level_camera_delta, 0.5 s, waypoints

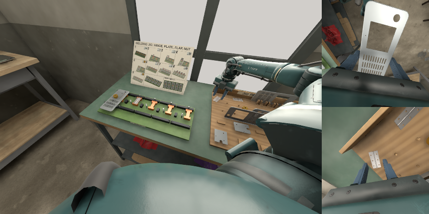R 367 439 528, 0 100 1, 70 0 -72, 42. L -419 271 32, 0 100 0, -76 0 -65, 85. Base. Head -25 46. Camera 481, 0 72 70, 100 0 0

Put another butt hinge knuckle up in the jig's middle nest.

R501520502500500500500 L500500500500500500489 B500500500
